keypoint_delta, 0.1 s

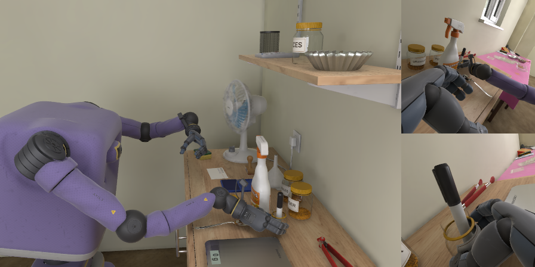R 235 569 954, 82 49 28, 32 0 -95, 45, tips 18 9 106, 26 69 107, 7 69 107. L -47 431 1250, -43 56 -71, -86 -3 51, 53, tips 17 -6 106, 26 -74 107, 7 -74 107. Camera 597, 0 27 96, 100 2 0

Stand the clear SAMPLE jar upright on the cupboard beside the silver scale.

R500501500504501487495501515t501523495i500485495m500492498 L500500500496500503504500498t500500500i500500500m500500500
